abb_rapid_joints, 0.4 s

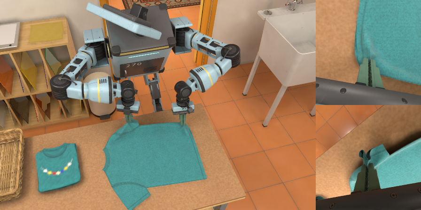R joints 125 39 -98 124 -95 87 -73, 425 -150 882, 9 -7 -99, 37 93 -3, 3. L joints 129 35 -110 115 -104 70 -103, 495 132 851, 25 -2 -97, -11 -99 -1, 3. Torso joints 371. Base. Camera 1370 -240 2048, -64 17 -75, 26 97 0
T_ROB_R: MoveAbsJ [124.9,38.7,-98.4,123.6,-94.8,87.0,-73.1], vmax, fine, tool0;
T_ROB_R: g_MoveTo 3.3;
T_ROB_L: MoveAbsJ [129.3,35.0,-110.4,115.4,-104.0,69.8,-102.6], vmax, fine, tool0;
T_ROB_L: g_MoveTo 3.4;
Set_torso [371.1];
Set_base [0.0,0.0,0.0];

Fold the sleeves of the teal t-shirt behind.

T_ROB_R: MoveAbsJ [125.6,38.3,-96.3,114.0,-89.5,87.9,-88.3], vmax, fine, tool0;
T_ROB_R: g_MoveTo 0.7;
T_ROB_L: MoveAbsJ [129.9,32.0,-109.2,105.8,-92.8,71.8,-112.4], vmax, fine, tool0;
T_ROB_L: g_MoveTo 0.4;
Set_torso [372.0];
